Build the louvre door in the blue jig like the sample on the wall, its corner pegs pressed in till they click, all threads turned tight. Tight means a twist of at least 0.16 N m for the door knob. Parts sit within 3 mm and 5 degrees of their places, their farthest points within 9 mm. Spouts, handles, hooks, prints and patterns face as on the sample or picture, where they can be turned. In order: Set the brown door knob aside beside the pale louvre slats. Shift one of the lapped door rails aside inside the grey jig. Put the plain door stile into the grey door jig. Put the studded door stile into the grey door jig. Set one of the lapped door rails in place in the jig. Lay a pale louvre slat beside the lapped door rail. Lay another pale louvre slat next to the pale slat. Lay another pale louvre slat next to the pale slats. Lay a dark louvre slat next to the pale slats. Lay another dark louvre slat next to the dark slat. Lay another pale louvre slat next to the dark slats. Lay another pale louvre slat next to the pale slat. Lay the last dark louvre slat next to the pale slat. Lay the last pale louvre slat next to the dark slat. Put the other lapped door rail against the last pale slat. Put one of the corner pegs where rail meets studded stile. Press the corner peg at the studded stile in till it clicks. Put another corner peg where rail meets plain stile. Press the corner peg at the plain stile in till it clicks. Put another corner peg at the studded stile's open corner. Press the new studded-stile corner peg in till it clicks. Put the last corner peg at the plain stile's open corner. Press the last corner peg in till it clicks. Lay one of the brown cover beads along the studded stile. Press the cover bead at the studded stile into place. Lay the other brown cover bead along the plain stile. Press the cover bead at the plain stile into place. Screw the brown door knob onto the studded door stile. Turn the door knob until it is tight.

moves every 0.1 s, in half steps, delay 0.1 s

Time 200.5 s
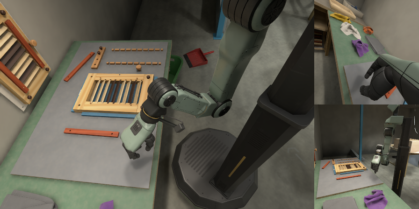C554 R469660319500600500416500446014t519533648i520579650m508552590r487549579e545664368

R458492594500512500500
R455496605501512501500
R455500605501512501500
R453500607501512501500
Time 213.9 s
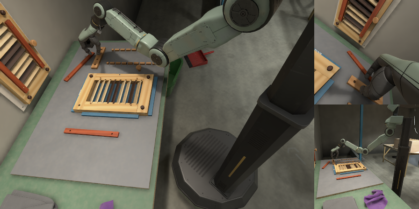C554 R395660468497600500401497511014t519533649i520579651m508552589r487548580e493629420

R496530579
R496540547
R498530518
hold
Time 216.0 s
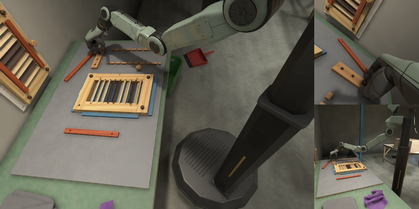C554 R394673480494600501401494512014t519533649i520579651m508552589r487548580e493625425

hold
Rt500504500i501495500
Rt500504500i501494500
Rt500504500i501494500
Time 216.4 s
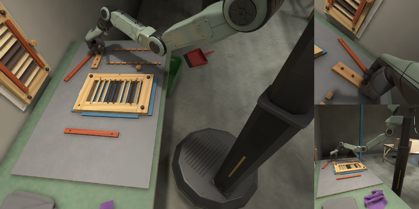C554 R394673480494600501401494512006t519537649i521572651m508552589r487548580e493625425

Rt500502500i500497499
Rt501506498i501493497m500500498r500500498
Rt501510497i501489496m500500496r500500496
Rt501511496i502489496
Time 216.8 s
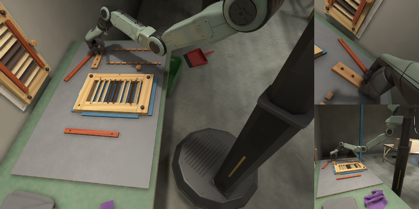C554 R394673480494600501401494512005t520538649i521570650m508552588r487549579e493625425

R500496500t501512497i502488496m500500496r500500496
R500474500m500500496r500500497
R500448497m500500496r500500497
R499430474m500500496r500500497
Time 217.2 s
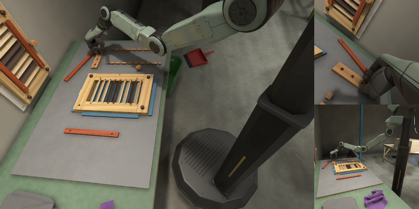C554 R394669480494600501401494512004t520538648i521570650m508553583r487549574e492624426

R496428447
R496450418m500500496r500501497
R493476393
R492492383
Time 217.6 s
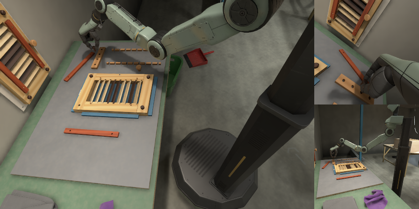C554 R393657467494600501401494512004t520538649i521570650m508553579r487549570e492631417

R492496383m500501498r500501498
R494498382
R492500381
R492498381r499502499
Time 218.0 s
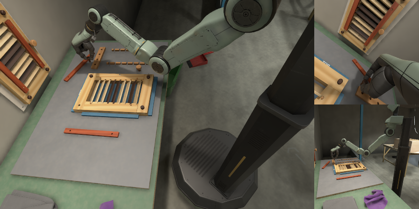C554 R391655441494600501401494512005t520538649i521570650m508554576r487550568e494639403

R492498383
R493498385
R493498385
R493496385
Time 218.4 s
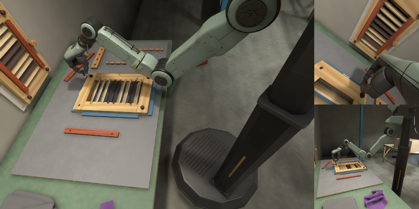C554 R390655415494600501401494512005t520538649i521570650m508554576r486552567e494643391

R493500385
R493508388
R493518399
R497530430
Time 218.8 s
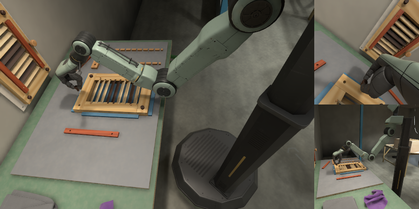C554 R388656390494600501401494512005t520538649i521570650m508554576r486552567e495646380

R499536463
R499524487
hold
R500500500
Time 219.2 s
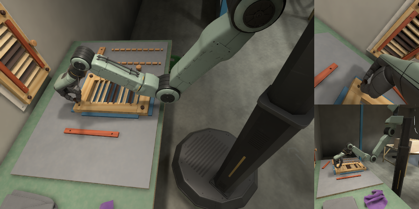C554 R388662383494600501401494512005t520538649i521570650m508554576r486552567e497647377

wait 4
R501500501
hold
hold
hold
R499508501500500497500
